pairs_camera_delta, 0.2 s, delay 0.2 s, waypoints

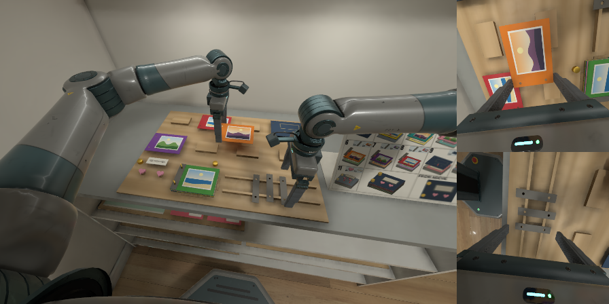R 188 102 539, 0 68 74, 15 -73 67, 128. L -29 -93 706, 0 67 74, -15 74 -66, 109. Base. Head 9 47. Camera 527, 0 -68 -73

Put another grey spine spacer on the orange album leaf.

R: position x=+0 y=+0 z=+0 rotation rx=-0.2 ry=+0.1 rz=+0.2 | L: position x=-75 y=+78 z=-80 rotation rx=-1.1 ry=+0.3 rz=+0.2 grip=-9 | base forward=+0 left=+0 turn_left=+0.0
